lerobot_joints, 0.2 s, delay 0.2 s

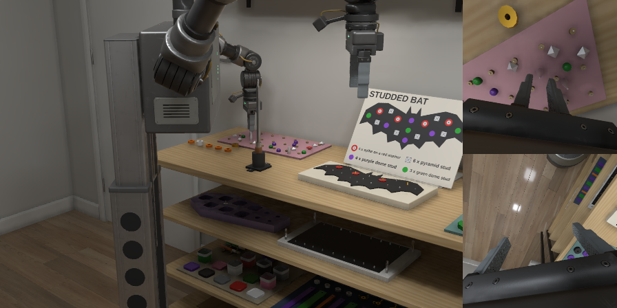R joints -27 142 34 98 -77 44 131, 477 -415 450, 0 0 -100, 0 100 0, 110. L joints 91 101 -117 84 -64 3 87, 211 735 66, 0 0 -100, -24 97 0, 26. Torso joints 781. Base. Camera 287 -1647 679, -6 95 -29, 100 6 -2
{"right_j1.pos": -26.8, "right_j2.pos": 142.2, "right_j3.pos": 33.9, "right_j4.pos": 97.7, "right_j5.pos": -77.0, "right_j6.pos": 43.6, "right_j7.pos": 130.8, "right_grip.pos": 100, "left_j1.pos": 91.4, "left_j2.pos": 101.4, "left_j3.pos": -117.1, "left_j4.pos": 83.6, "left_j5.pos": -64.3, "left_j6.pos": 2.7, "left_j7.pos": 86.7, "left_grip.pos": 23, "t1.pos": 781.1, "forward.pos": 0.0, "left.pos": 0.0, "turn_left.pos": 0.0}

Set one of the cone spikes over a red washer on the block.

{"right_j1.pos": -26.8, "right_j2.pos": 142.2, "right_j3.pos": 33.9, "right_j4.pos": 97.7, "right_j5.pos": -77.0, "right_j6.pos": 43.6, "right_j7.pos": 130.8, "right_grip.pos": 100, "left_j1.pos": 91.2, "left_j2.pos": 101.2, "left_j3.pos": -117.8, "left_j4.pos": 83.7, "left_j5.pos": -63.4, "left_j6.pos": 2.7, "left_j7.pos": 86.8, "left_grip.pos": 23, "t1.pos": 781.1, "forward.pos": 0.0, "left.pos": 0.0, "turn_left.pos": 0.0}
